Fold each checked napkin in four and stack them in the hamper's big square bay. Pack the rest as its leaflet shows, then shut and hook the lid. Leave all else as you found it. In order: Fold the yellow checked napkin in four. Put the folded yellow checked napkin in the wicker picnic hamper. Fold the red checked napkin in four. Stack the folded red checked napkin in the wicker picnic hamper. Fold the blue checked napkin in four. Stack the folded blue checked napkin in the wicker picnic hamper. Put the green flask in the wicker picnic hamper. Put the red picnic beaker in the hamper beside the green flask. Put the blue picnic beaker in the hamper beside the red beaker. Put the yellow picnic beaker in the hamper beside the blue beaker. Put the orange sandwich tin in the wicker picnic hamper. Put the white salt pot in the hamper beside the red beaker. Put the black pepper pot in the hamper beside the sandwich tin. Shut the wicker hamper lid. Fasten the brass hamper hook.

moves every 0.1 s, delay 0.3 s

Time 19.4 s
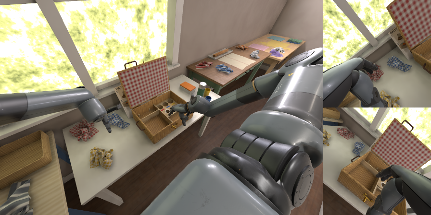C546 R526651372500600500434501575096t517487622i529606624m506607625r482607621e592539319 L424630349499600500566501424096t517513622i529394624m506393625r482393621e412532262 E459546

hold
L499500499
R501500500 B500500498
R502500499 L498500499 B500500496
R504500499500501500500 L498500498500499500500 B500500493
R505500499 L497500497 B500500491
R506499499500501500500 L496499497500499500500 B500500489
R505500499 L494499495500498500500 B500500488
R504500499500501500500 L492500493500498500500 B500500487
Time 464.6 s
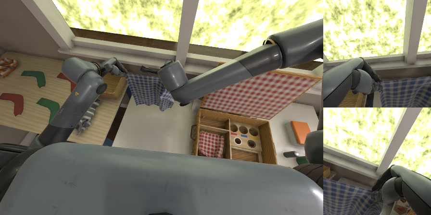C563 R502613348477596519535490593000t518539624i524554624m506551625r487541563e586531305 L455613355546588514513508401000t516459625i524447626m506449625r486457556e398604247 E506563

hold
hold
hold
hold
hold
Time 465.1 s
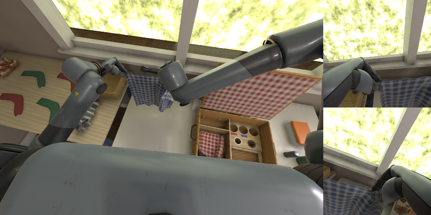C563 R502613348477596519535490593000t518539624i524554624m506551625r487541563e586531305 L455613355546588514513508401000t516459625i524447626m506449625r486457556e398604247 E506563

hold
hold
hold
hold
hold
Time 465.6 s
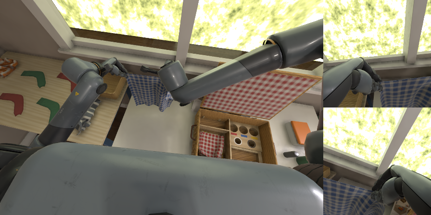C563 R502613348477596519535490593000t518539624i524554624m506551625r487541563e586531305 L455613355546588514513508401000t516459625i524447626m506449625r486457556e398604247 E506563

hold
hold
hold
hold
hold
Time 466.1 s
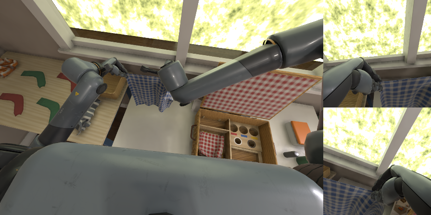C563 R502613348477596519535490593000t518539624i524554624m506551625r487541563e586531305 L455613355546588514513508401000t516459625i524447626m506449625r486457556e398604247 E506563

hold
hold
hold
hold
hold
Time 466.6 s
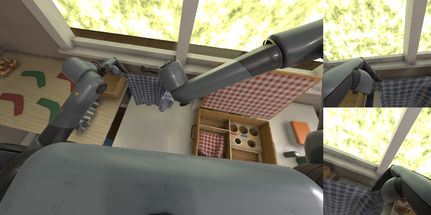C563 R502613348477596519535490593000t518539624i524554624m506551625r487541563e586531305 L455613355546588514513508401000t516459625i524447626m506449625r486457556e398604247 E506563

hold
hold
R503502498499499499500 L498501499499501502500
R506503495499498498500 L497501497499503504500
R507504494499499498500 L497502496499504505500
R507504494498499498500 L497502496499503505500
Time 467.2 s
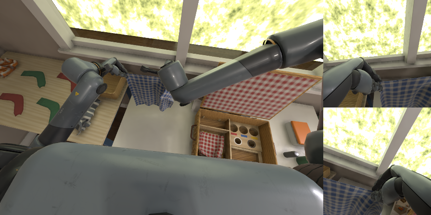C563 R502613348477596519535490593000t518539624i524554624m506551625r487541563e586531305 L455613355546588514513508401000t516459625i524447626m506449625r486457556e398604247 E506563

R506504494498498498500 L497502496499503505500
R505504494499498498500 L497502496499504505500
R505504494499498498500 L497502496499504505500
R506503494498498498500 L497502497500503505500
R506503494498499498500 L497502497500503505500
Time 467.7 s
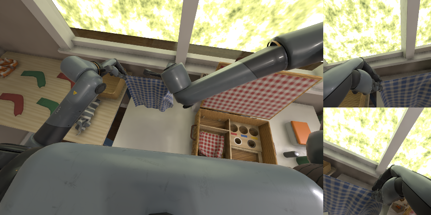C563 R505614345480597516532491594000t518539624i524554624m506551625r487541563e588531304 L453614353539592509507507400000t516459625i524447626m506449625r486457556e395602249 E506563

R506503494499499498500 L498503496499504505500
R506504494499498498500 L498502496499504505500
R505504494498498498500 L497502496500503505500
R505504494498499497500 L497503497500503504500
R505504493499499497500 L497503497500503504500
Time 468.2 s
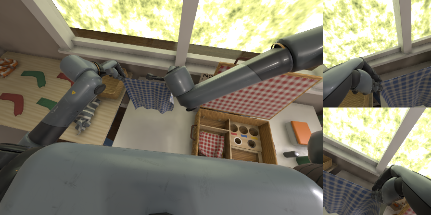C563 R508616342483598513528493596000t518539624i524555625m506551625r487541563e590531303 L452616351530595506499506400000t516459625i524447626m506449625r486457556e392599249 E506563

R504503493499499498500e499496499 L498503496500503504500
R505503494499499497500 L498503496500503505500
R505503494499499497500 L498502496500503505500
R505504493499499497500 L498502497501503504500
R505504493499499497500 L498503497500502504500
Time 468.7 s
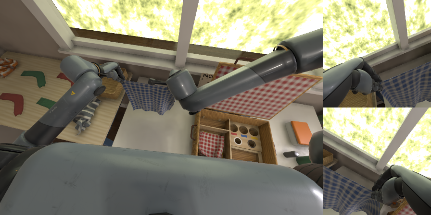C563 R510618338486599510525494597000t518539624i524555625m506551625r487541563e591530302 L451617349523597504492506400000t516459625i524447626m506449625r486457556e390597249 E506563

R505503493499499497500 L498503497500503505500
R504503494499499498500 L499503497500503505500
R504503494498499498500 L499503497500503504500
L499502498m500511493
Lt506467482
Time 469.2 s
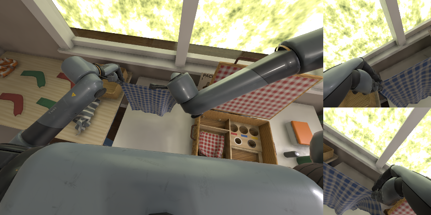C563 R512619334491599508523494597000t518539624i524554624m506551625r487541563e590529302 L450618347514599503486505401000t516459625i524447626m506449625r486457556e388594250 E506563

hold
R499500500
hold
hold
hold
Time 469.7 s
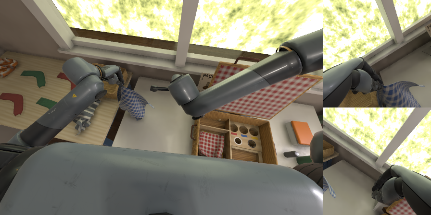C563 R514620333493600506522495598000t517541623i524554624m506551624r487541563e591529302 L449619346511599503484505401000t516455623i524448625m506455622r486457556e388594249 E506563

hold
hold
hold
hold
hold
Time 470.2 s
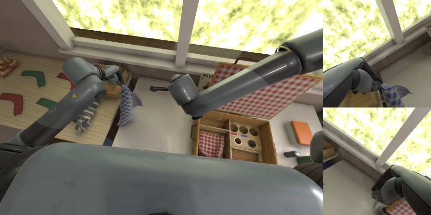C563 R513620333493600506522495598000t517541623i524554624m506551624r487541563e591529302 L449619346511599503484505401000t516455623i524448625m506455622r486457556e388594249 E506563

hold
hold
hold
hold
hold
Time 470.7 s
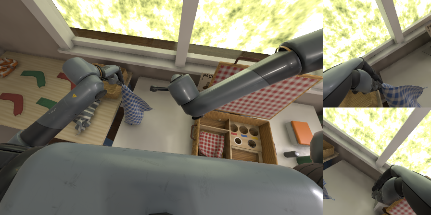C563 R513620333493600506522495598000t517541623i524554624m506551624r487541563e591529302 L449619346511599503484505401000t516455623i524448625m506455622r486457556e388594249 E506563

hold
hold
hold
hold
hold
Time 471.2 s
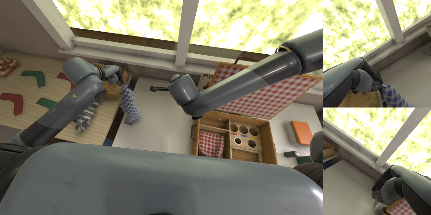C563 R513620333493600506522495598000t517541623i524554624m506551624r487541563e591529302 L449619346511599503484505401000t516455623i524448625m506455622r486457556e388594249 E506563

hold
hold
hold
hold
hold
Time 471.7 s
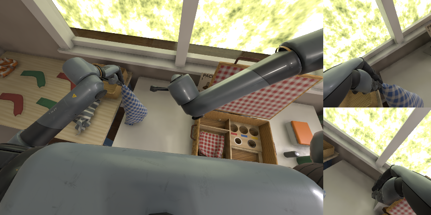C563 R513620333493600506522495598000t517541623i524554624m506551624r487541563e591529302 L449619346511599503484505401000t516455623i524448625m506455622r486457556e388594249 E506563

hold
hold
hold
hold
hold
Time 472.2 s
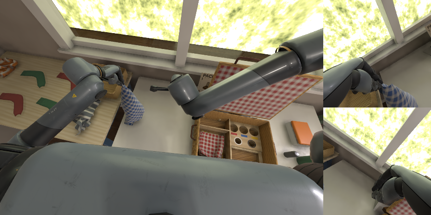C563 R513620333493600506522495598000t517541623i524554624m506551624r487541563e591529302 L449619346511599503484505401000t516455623i524448625m506455622r486457556e388594249 E506563

hold
hold
hold
hold
hold
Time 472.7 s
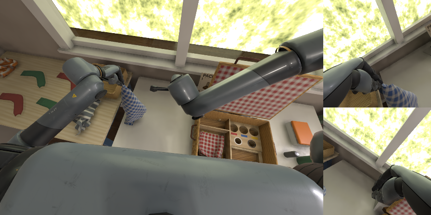C563 R513620333493600506522495598000t517541623i524554624m506551624r487541563e591529302 L449619346511599503484505401000t516455623i524448625m506455622r486457556e388594249 E506563

hold
hold
hold
hold
hold
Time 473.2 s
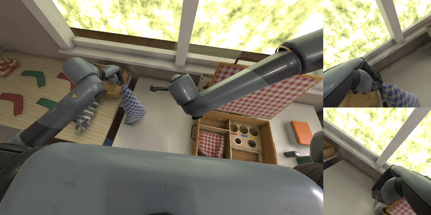C563 R513620333493600506522495598000t517541623i524554624m506551624r487541563e591529302 L449619346511599503484505401000t516455623i524448625m506455622r486457556e388594249 E506563

hold
hold
hold
hold
hold
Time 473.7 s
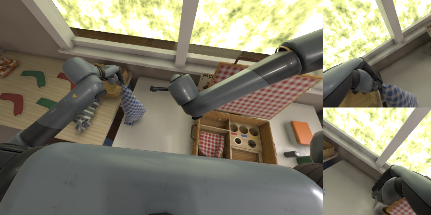C563 R513620333493600506522495598000t517541623i524554624m506551624r487541563e591529302 L449619346511599503484505401000t516455623i524448625m506455622r486457556e388594249 E506563

hold
hold
R502504499501498501500t500501500i500499500 L502494501501505501500
R503508498501496502500t500498500i500501500m500503500r500499502 L504488502501511502500
R503510498500495502500t500495500i500505500m500507500r500499503 L505486502501513502500
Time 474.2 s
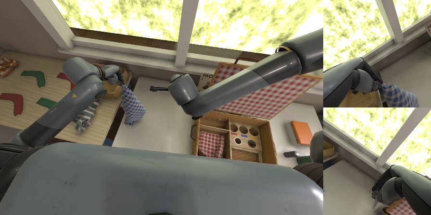C563 R513620333493600506522495598000t517541623i524554624m506551624r487541563e591529302 L449619346511599503484505401000t516455623i524448625m506455622r486457556e388594249 E506563

R503510499500495503500t500493500i501506500m500509500r500499503 L505486502501513502500
R503510498500496503500r500500502 L505487502501513502500
R503509498500496503500 L504488501501513502500
R502509498501495503500e507505496 L504489501501513502500
R503510498501495502500i500501500e505504497 L505490501500513502500
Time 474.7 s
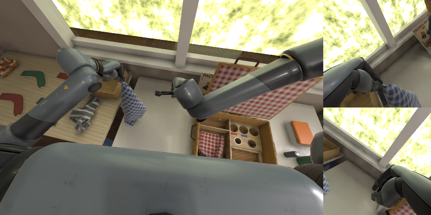C563 R514625332489599506514495599007t517535623i525558624m506558624r487540566e594532301 L451613347508600503464506407000t516455623i524448625m506455622r486457556e385589253 E506563

R503509499500496502500 L505491501500513501500
R502509499500496503500 L504492501501513501500
R501510499500495503500 L504493500501513502500
R501510498500495503500t500497500i500503500m500503500 L505494499501513502500
R501510499500496503500t500495500i500505500m500505500 L505495499501513501500
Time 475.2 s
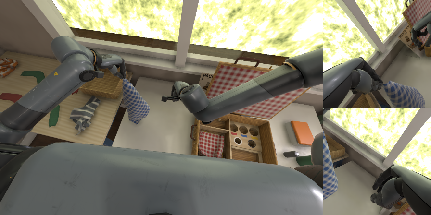C563 R516630331484598506506495600011t517533623i525560624m506560624r487540566e598535299 L454607348505600503442505419000t516455623i524448625m506455622r486457556e383584259 E506563

R501509499500497503500 L504495499501513500500
R501510499500496503500 L504496499501513500500
R500510499500496503500 L505497499501513500500
R500510499500496503500e502506498 L505496499500513500500
R501510500500496503500 L505496499500513501500
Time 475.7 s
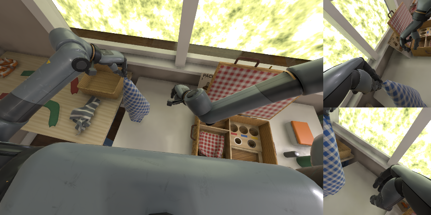C563 R516635330478597504498495600019t517529623i525565624m506565624r487540566e602540296 L456604348504600504423506436000t516455623i524448625m506455622r486457556e382581263 E506563

R500510499499496503500 L505497500501512501500
R501510499499497502500 L505498499501513500500
R501509499500497503500 L505498498500513500500
R500509499500496503500 L505497499501513500500
R500509500500496503500 L505498499501513500500
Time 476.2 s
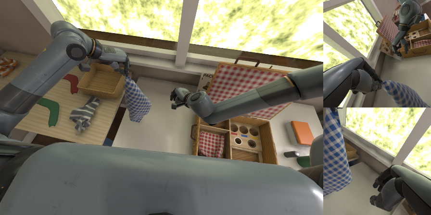C563 R516641330472596502491496599020t517529623i525565624m506565624r487540566e604543295 L459602347504600505410505457000t516455623i524448625m506455622r486457556e382579268 E506563

R501510500500496503500 L504499499501513500500
R501510500500496503500 L504499500501513501500
R500509500500496503500t500497500i500503500m500503500 L504499500500513501500
R500508500499496503500t500496500 L504499499500513500500
R500508500499496503500m500503500e501506498 L504500498501512500500
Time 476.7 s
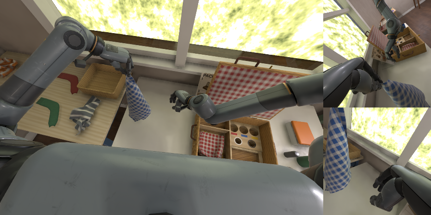C563 R516646330467594499484495599020t517529623i525565624m506565624r487540566e606548292 L462602347505600506402506481000t516455623i524448625m506455622r486457556e384579273 E506563

R500509501500497502500 L503500498501512500500
R500509500499496502500 L502500498501513500500
R499508500499496503500 L503499498501513499500
R499508501499497503500 L504499497500513499500
R500508500499496503500 L503500497500513500500
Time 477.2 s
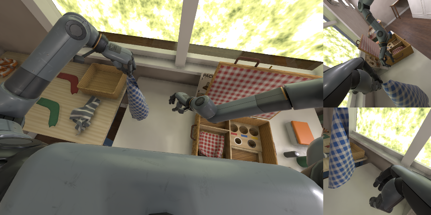C563 R515650330463593496478495597027t517525623i525568624m506568624r487540566e607553291 L464602346505600506400505502000t516455623i524448625m506455622r486457556e387579279 E506563

R499508500499496503500 L502500497501513500500
R499508501500496503500 L502500496501513500500
R498508501500496503500 L502500496501513500500
R498508500499496503500 L502500497501513500500
R498508500499496503500 L502500497501513500500
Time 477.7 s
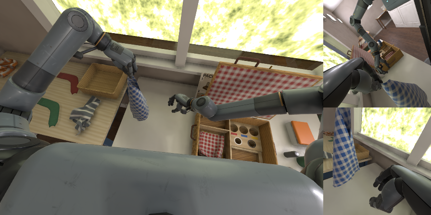C563 R515655330458590491470496595027t517525623i525568624m506569624r487540566e609559288 L465601345508600506405506530000t516455623i524448625m506455622r486457556e390580283 E506563

R498507500499497503500 L502499496501513500500
R498507500499497502500 L502499496500512500500
L501500497500507500500
R500501500500499501500 L500500499
hold
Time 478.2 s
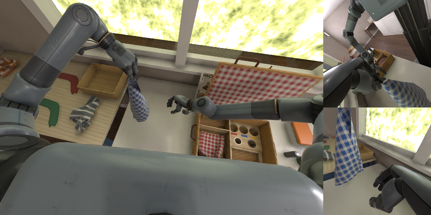C563 R513660330454588487464495593027t517525623i525568624m506569624r487540566e610568283 L467601343509599506415505552000t516455623i524448625m506455622r486457556e392580288 E506563

hold
hold
hold
hold
hold
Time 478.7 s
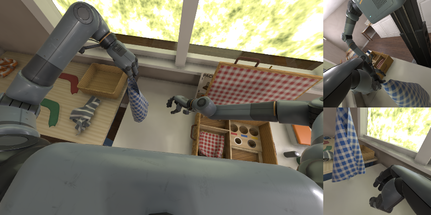C563 R513660330454588486462495592027t517525623i525568624m506569624r487540566e610570282 L467601342509599505417505556000t516455623i524448625m506455622r486457556e393580289 E506563

hold
hold
hold
hold
hold
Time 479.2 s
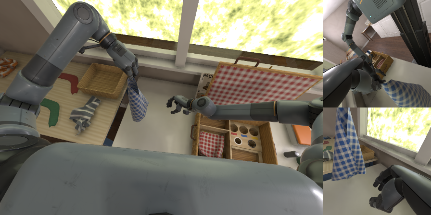C563 R513660330454588486462495592027t517525623i525568624m506569624r487540566e610570282 L467601342509599505417505556000t516455623i524448625m506455622r486457556e393580289 E506563

hold
hold
hold
hold
hold
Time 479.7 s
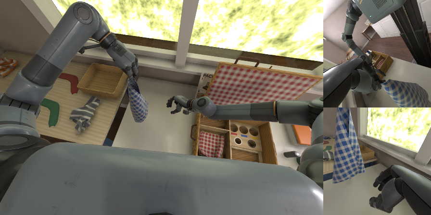C563 R513660330454588486462495592027t517525623i525568624m506569624r487540566e610570282 L467601342509599505417505556000t516455623i524448625m506455622r486457556e393580289 E506563

hold
hold
hold
hold
hold
